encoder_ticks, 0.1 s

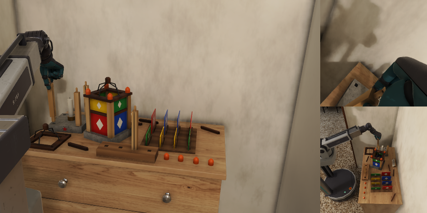R joints -2 106 105 -7 -69 12, 725 25 1153, 0 1 -100, 99 -15 0, 0, tips 15 33 122, 16 63 122, 7 33 70, -8 28 64, -17 31 56. Torso joints 693. Base. Camera -509 -372 1492, 94 -5 -33, -4 -100 3
2020,3252,105,1972,1258,2183,0,15,33,122,16,63,122,7,33,70,-8,28,64,-17,31,56,693,0,0,2048

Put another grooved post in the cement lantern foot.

2022,3249,104,1974,1264,2182,0,16,46,118,18,50,119,7,32,70,-8,29,63,-16,31,58,693,0,0,2048
